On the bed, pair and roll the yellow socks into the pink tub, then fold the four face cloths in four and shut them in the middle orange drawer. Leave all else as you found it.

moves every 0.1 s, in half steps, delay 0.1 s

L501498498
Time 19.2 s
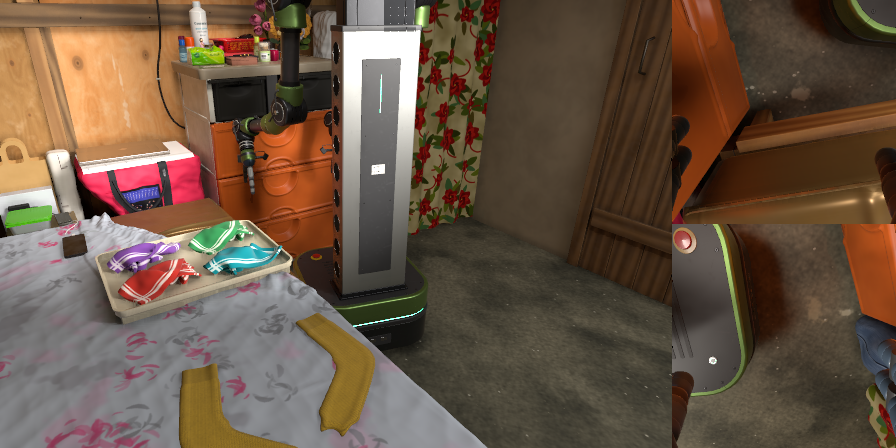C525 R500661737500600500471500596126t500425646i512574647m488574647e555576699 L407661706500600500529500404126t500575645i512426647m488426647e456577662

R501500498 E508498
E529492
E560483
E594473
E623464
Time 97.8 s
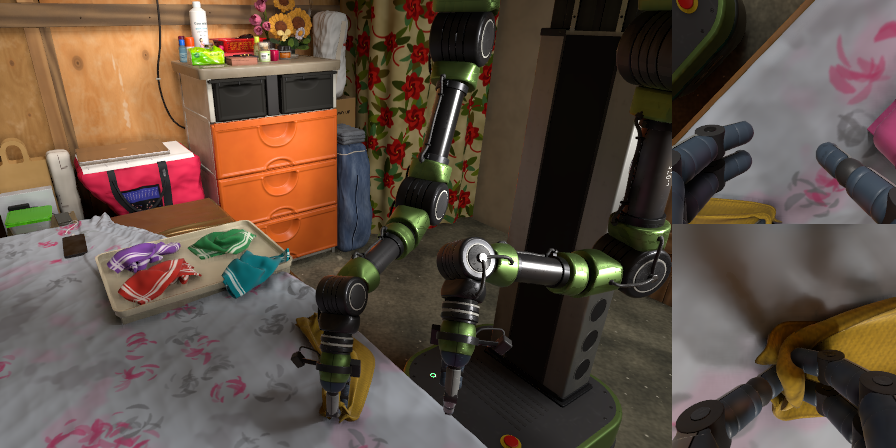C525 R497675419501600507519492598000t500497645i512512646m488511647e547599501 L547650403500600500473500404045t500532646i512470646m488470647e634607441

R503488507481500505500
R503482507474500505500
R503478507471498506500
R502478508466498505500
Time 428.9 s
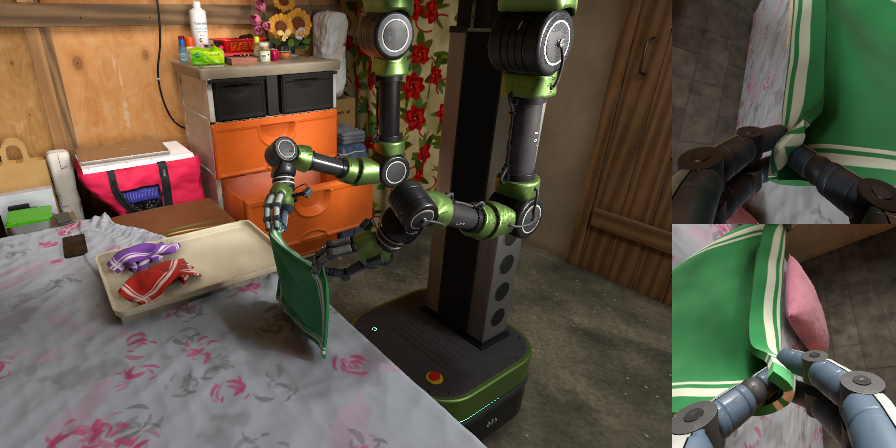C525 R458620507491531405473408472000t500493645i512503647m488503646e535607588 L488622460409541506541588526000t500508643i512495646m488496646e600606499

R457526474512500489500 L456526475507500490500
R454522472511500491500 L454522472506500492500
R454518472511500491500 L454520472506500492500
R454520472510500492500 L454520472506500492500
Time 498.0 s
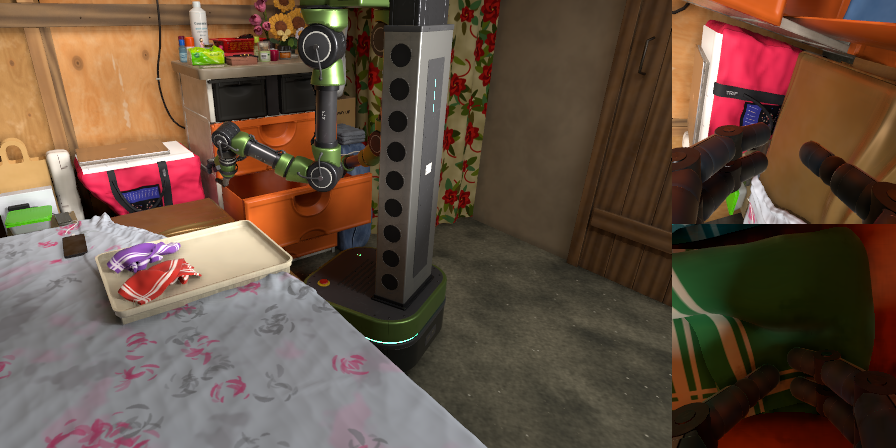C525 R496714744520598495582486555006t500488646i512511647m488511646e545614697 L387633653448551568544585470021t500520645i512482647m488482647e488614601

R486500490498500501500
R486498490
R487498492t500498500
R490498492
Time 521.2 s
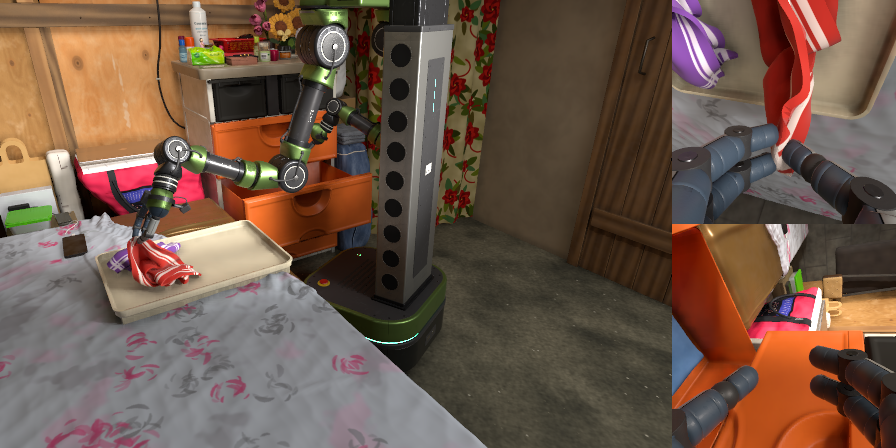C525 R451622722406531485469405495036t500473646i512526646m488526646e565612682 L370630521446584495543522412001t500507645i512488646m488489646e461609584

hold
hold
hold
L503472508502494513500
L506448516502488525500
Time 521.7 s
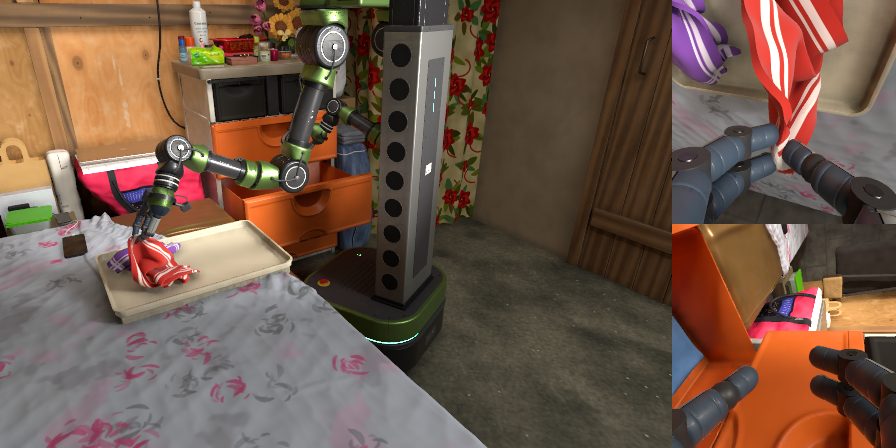C525 R451622722406531485469405495036t500473646i512526646m488526646e565612682 L370630521445583495543523413001t500507645i512488646m488489646e461609584

L508426523502484535500
L509416525501482538500
L508414526504484538500
L506412527505486537500
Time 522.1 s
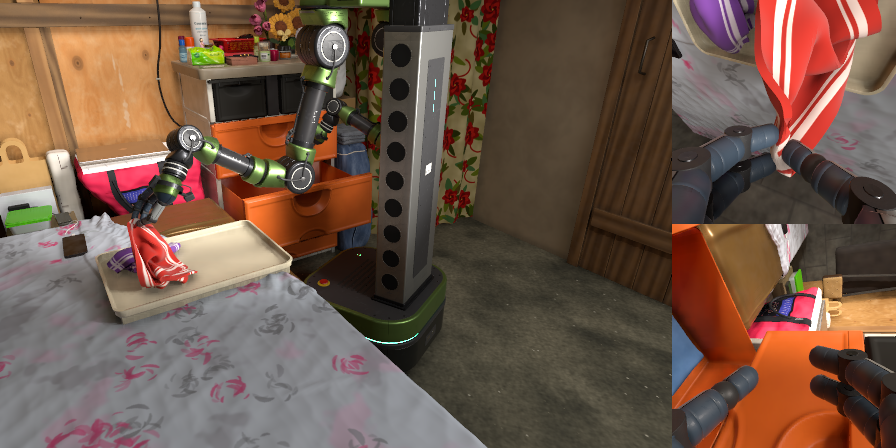C525 R451622722406531485469405495036t500473646i512526646m488526646e565612682 L371617525430571490545533417001t500506645i512488646m488488646e466611587

L503414527506488534500
L503414529506490534500
L501414531506490534500
L499414532506492534500
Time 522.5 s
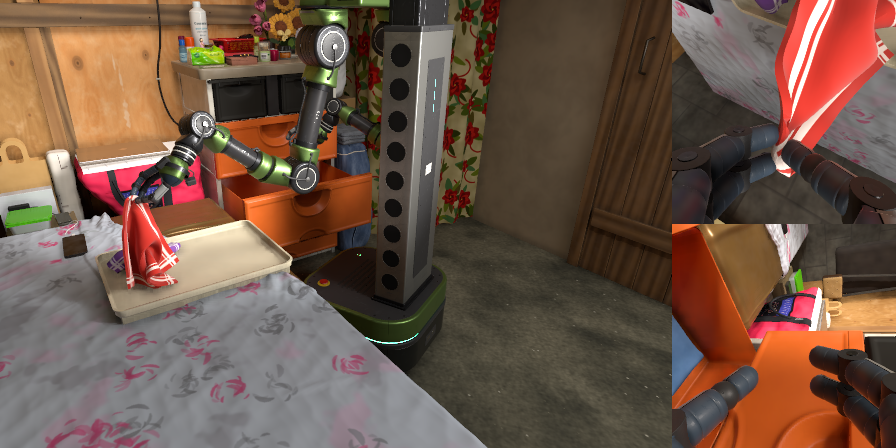C525 R451622722406531485469405495036t500473646i512526646m488526646e565612682 L371603529418556486543544421001t500506645i512488646m488488646e469612589

L499414534508492533500
L498418537509494532500
L496420541511496531500
L493422543511498531500
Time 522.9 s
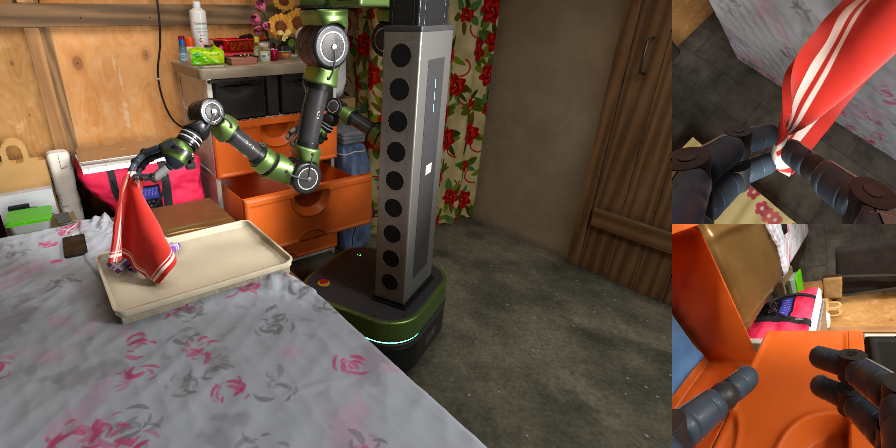C525 R451622722406531485469405495036t500473646i512526646m488526646e565612682 L370589535410541485537554425001t500506645i512488646m488488646e470612590

L491426552514500532500
L490436554515500531500
L494456542512500521500
hold
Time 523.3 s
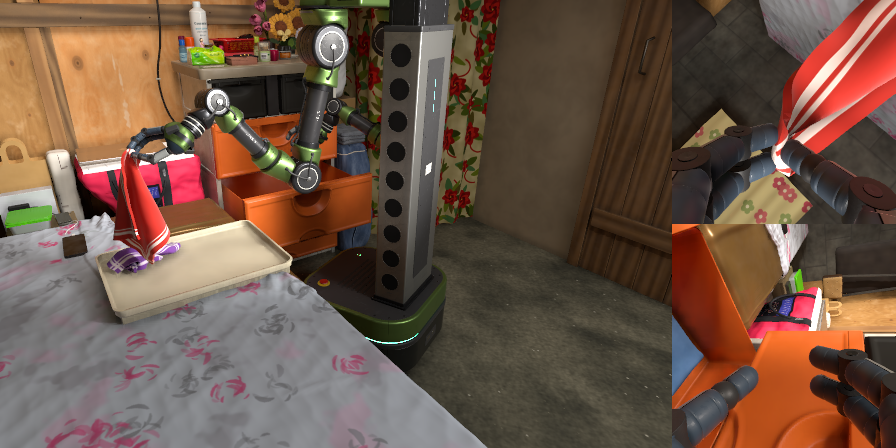C525 R451622722406531485469405495036t500473646i512526646m488526646e565612682 L368579543405527487528565429001t500506645i512488646m488488647e470612592

hold
L501496502
L503496501501500502500
hold
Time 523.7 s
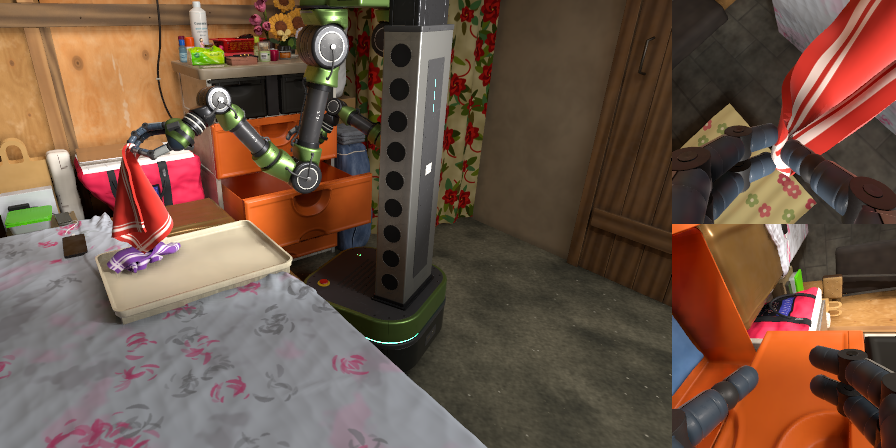C525 R451622722406531485469405495036t500473646i512526646m488526646e565612682 L367578544404526487527566430001t500506645i512488646m488488647e470612592

hold
L498488526507502507500
L491478552513506513500
L487472574518508517500
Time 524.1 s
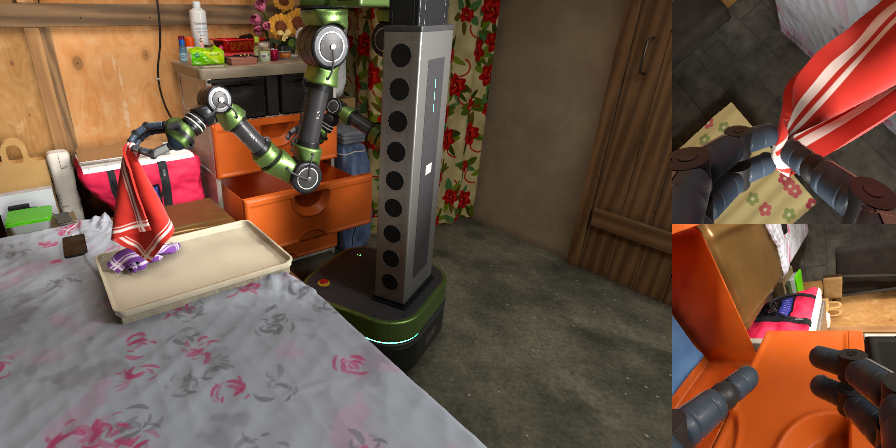C525 R451622722406531485469405495036t500473646i512526646m488526646e565612682 L367576547403523489524569432001t500506645i512488646m488488647e470612592

L486472584521508517500t500473483
L487476585522508514500
L485478587520510513500
L485480587519512511500
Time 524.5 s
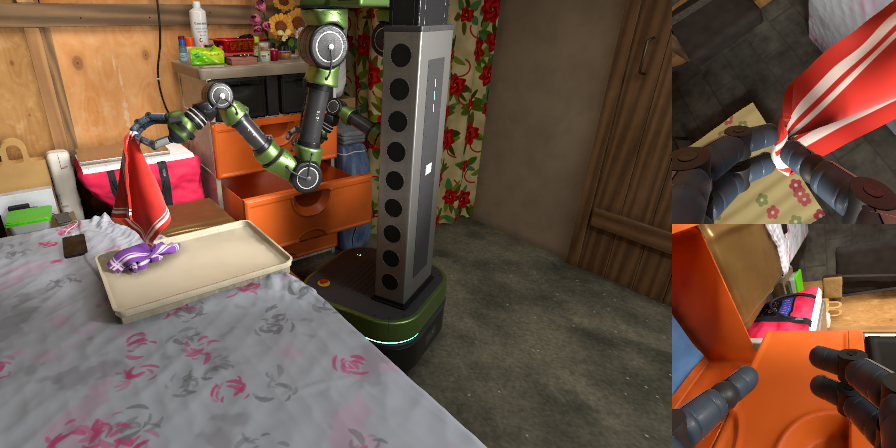C525 R451622722406531485469405495036t500473646i512526646m488526646e565612682 L364572561401516495515578439001t500506645i512488646m488488647e471613595

L485482587521512510500
L488484587521512510500
L489488589521512510500
L492490589522514507500
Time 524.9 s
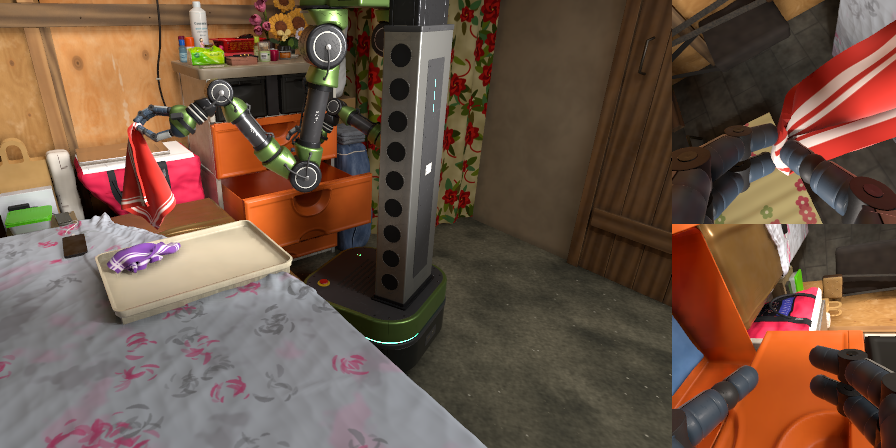C525 R451622722406531485469405495036t500473646i512526646m488526646e565612682 L361570575401510503507585448001t500506645i512488647m488488647e471613597

L495494590523514506500
L498496590524514503500
L499498589524512503500
L502498590523514502500
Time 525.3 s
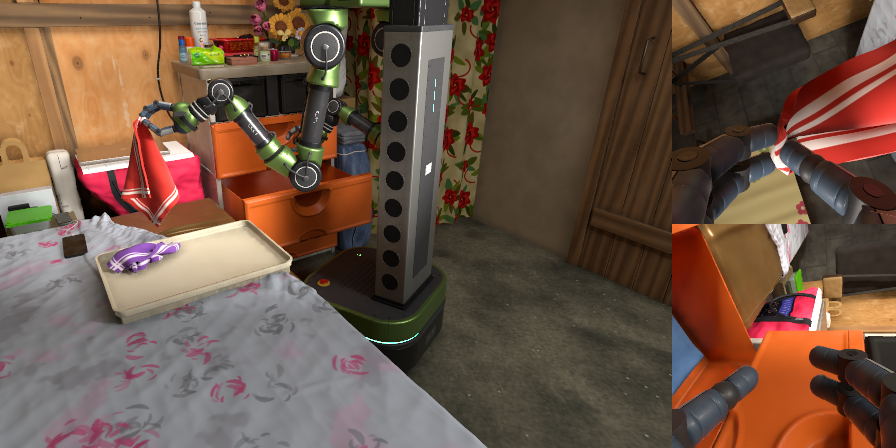C525 R451622722406531485469405495036t500473646i512526646m488526646e565612682 L360569590401506511501591459001t500505645i512488647m488488647e472613599

L506498585523512502500
L507498560
L505496533510506501500
hold
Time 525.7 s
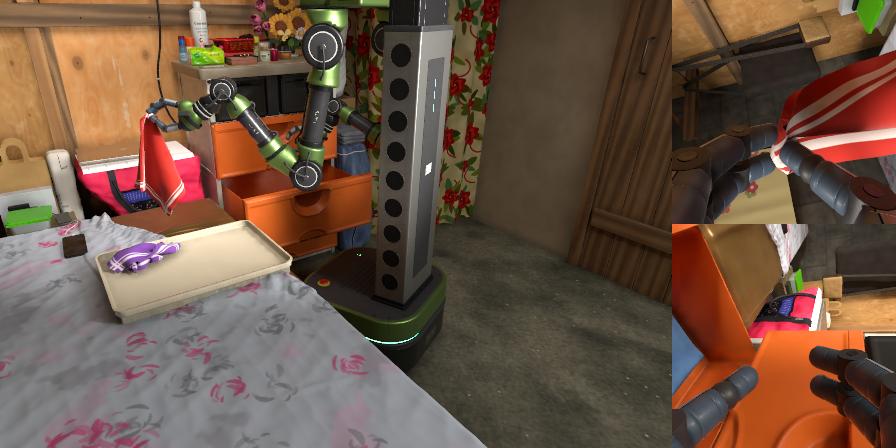C525 R451622722406531485469405495036t500473646i512526646m488526646e565612682 L360569601401504517499595468000t500505645i512488647m488488647e474613600

L501498502
hold
hold
L505498530506504498500
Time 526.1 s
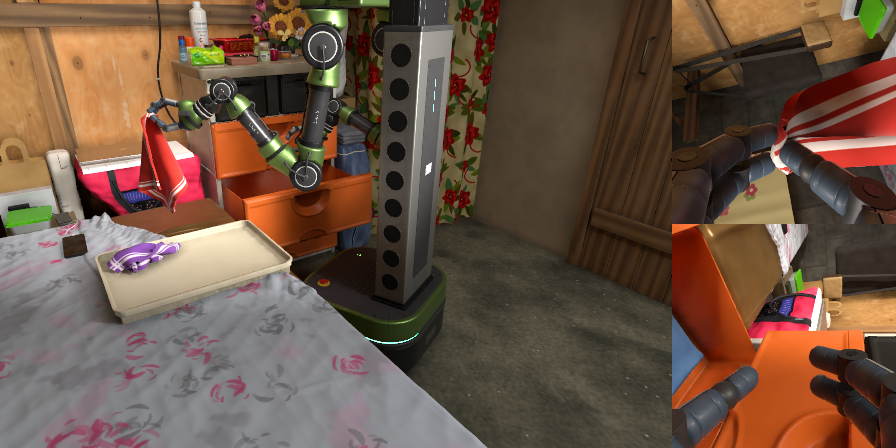C525 R451622722406531485469405495036t500473646i512526646m488526646e565612682 L360569601402504517499595468000t500505645i512488647m488488647e473613600

L509498557513508498500
L514498579519512497500
L517500587522512497500
L520500588522512497500
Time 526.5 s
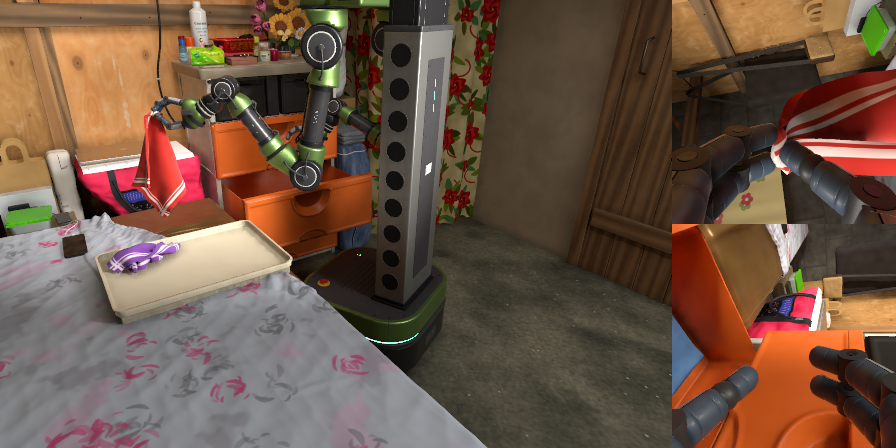C525 R451622722406531485469405495036t500473646i512526646m488526646e565612682 L361569612403504523498597477000t500505645i512488647m488488647e474613602

L521500587521514496500
L524500587520514494500
L526500586520514494500
L526502583520514494500
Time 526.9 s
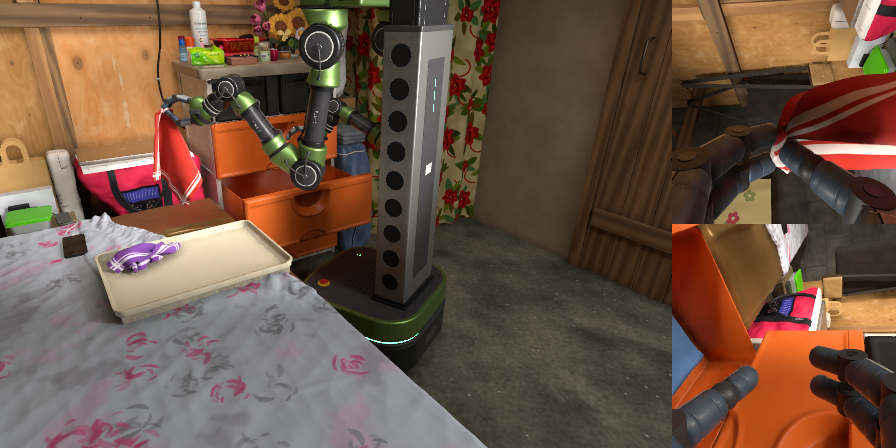C525 R451622722406531485469405495036t500473646i512526646m488526646e565612682 L365569626405503530500599488000t500505645i512488647m488488647e475614603

L525502577517514493500
L522500562516512494500
L518500548511508495500
L513500530508506497500
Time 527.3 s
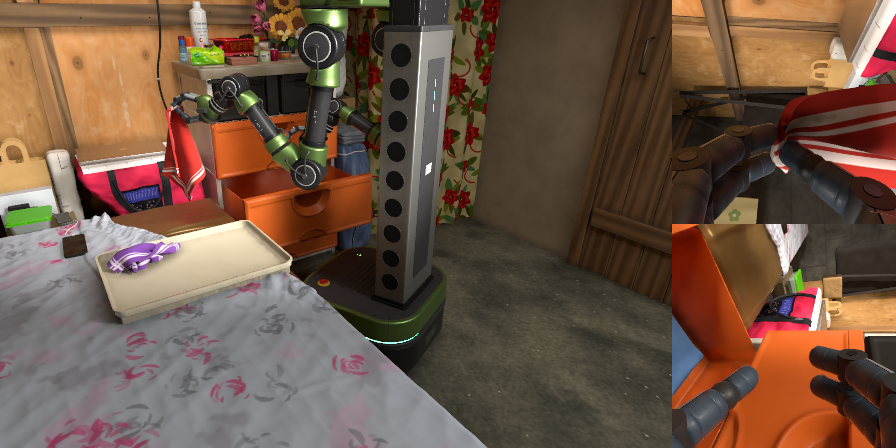C525 R451622722406531485469405495036t500473646i512526646m488526646e565612682 L368570638407503536502600497000t500505644i512488647m488488647e476614604

hold
hold
L503498501
hold
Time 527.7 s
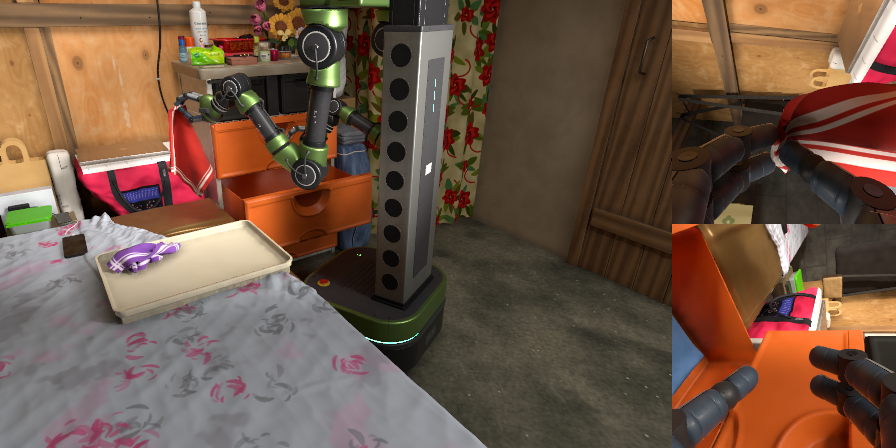C525 R451622722406531485469405495036t500473646i512526646m488526646e565612682 L369570640407503537503600498000t500505644i512488647m488488647e476614604

hold
hold
hold
hold
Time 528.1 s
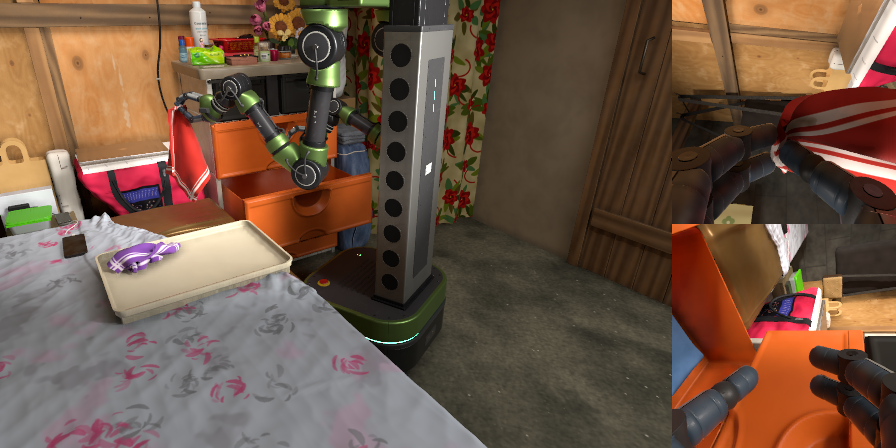C525 R451622722406531485469405495036t500473646i512526646m488526646e565612682 L369570640407503537503600498000t500505644i512488647m488488647e476614604

hold
hold
hold
hold
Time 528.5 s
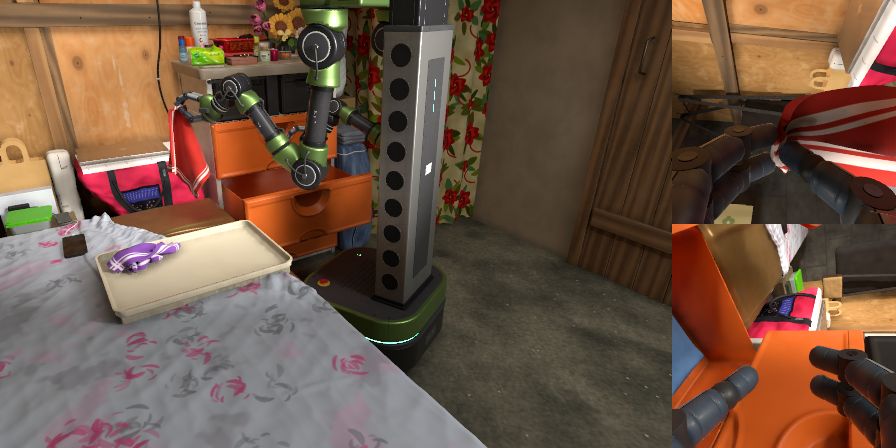C525 R451622722406531485469405495036t500473646i512526646m488526646e565612682 L369570640407503537503600498000t500505644i512488647m488488647e476614604

B499501502
B495504511
B489509524
B483514538
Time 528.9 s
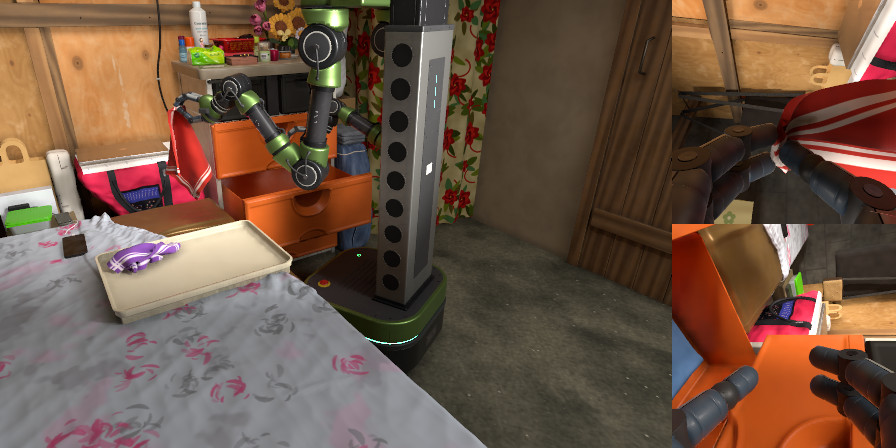C525 R449622717407531481469405495036t500473646i512526646m488526646e564612680 L369570633406504534503600498000t500505644i512488647m488488647e478614600

R501496494 B477518549
B472522559
B469525568
B466526574
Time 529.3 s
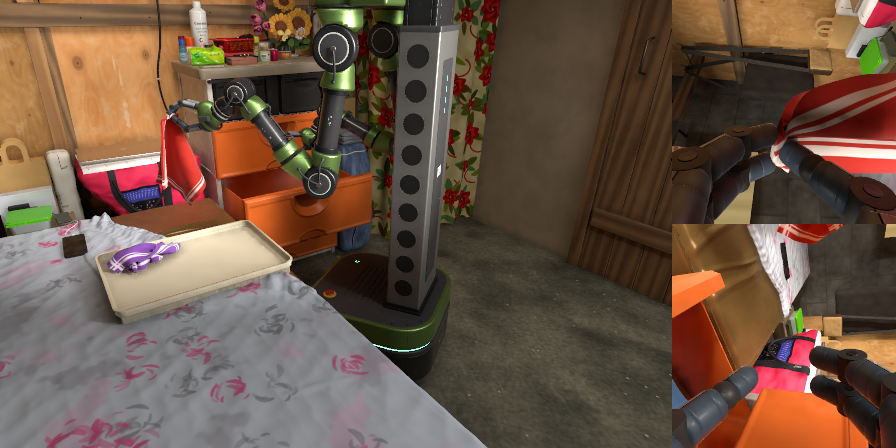C525 R442622688411531466471405489036t500473646i512526646m488526646e561612671 L378570591402503518503600499000t500505644i512488647m488488647e490614578

B464527577
B464527578
B465527576
B467525571
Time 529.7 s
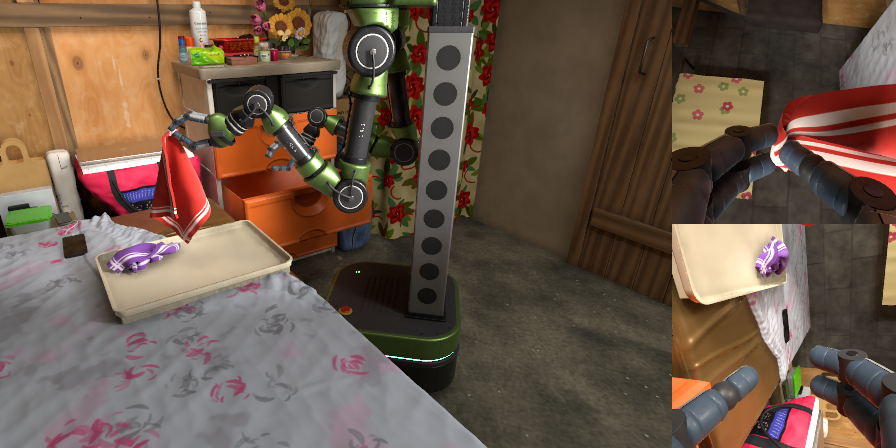C525 R440622648421531447474405483036t500473646i512526646m488526646e560612659 L399570539400503496503600500000t500505644i512488647m488488647e512614552

B470523565
B474520556
L500498504500498500500 B479517545
B485512532
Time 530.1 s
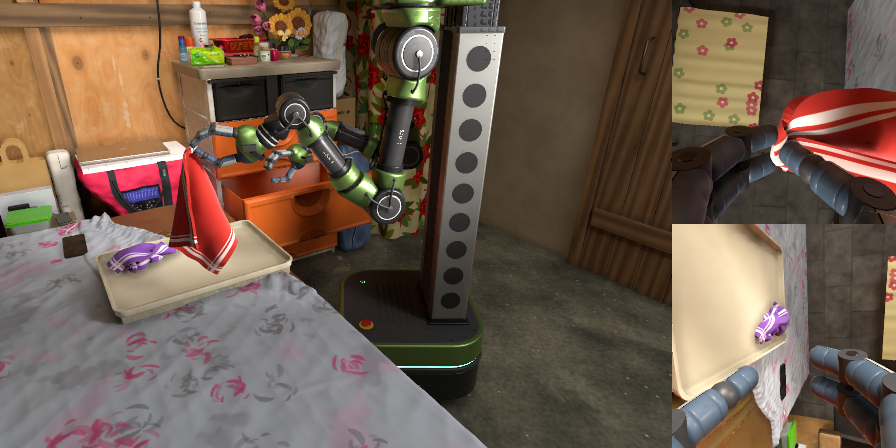C525 R444621619431531435477405479036t500473646i512526646m488526646e561612649 L423570504402503479503600501000t500505644i512488647m488488647e531614536

B492507519
B497504509
B500508512
B501517525
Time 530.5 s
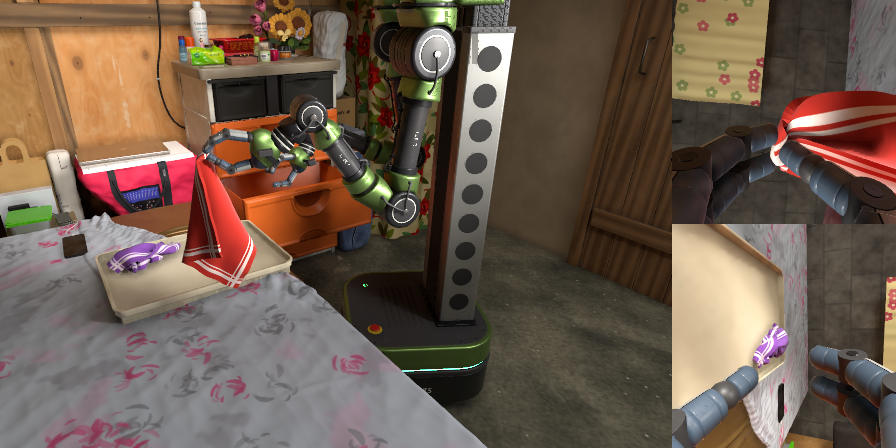C525 R445622611434531431478405478036t500473646i512526646m488526646e561612647 L429570496404503474503600500000t500505644i512488647m488488647e536614532

B500528541
B499537554
L505500492 B498543564
B498547571
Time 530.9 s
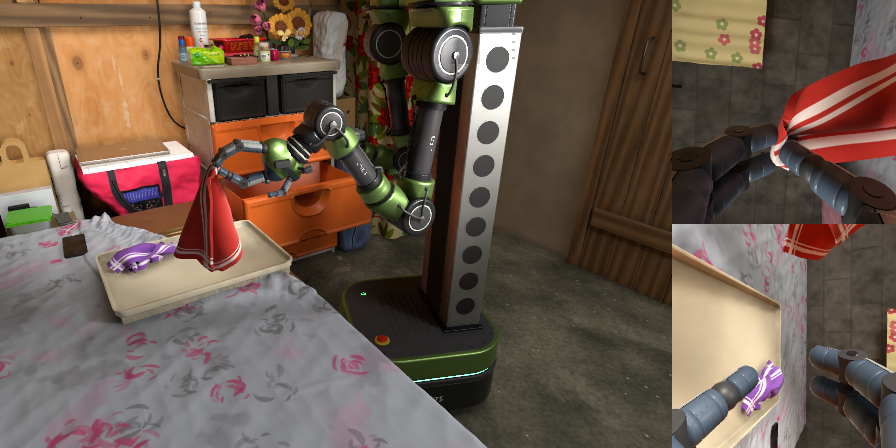C525 R446622578445531422482405475036t500473646i512526646m488526646e555612631 L446570462409503460503600501000t500505644i512488647m488488647e547614514

B497548574
B497547572
B498544567
B499539559
